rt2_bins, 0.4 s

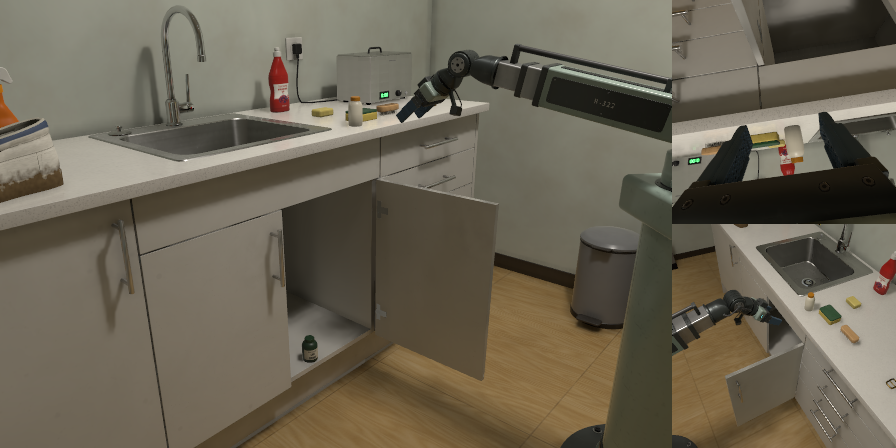R 596 -482 794, 55 -50 -67, 68 74 0, 80. Camera 859 1131 1051, -2 -94 -34, -100 3 -2

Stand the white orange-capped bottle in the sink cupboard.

0 200 98 157 125 125 51 38
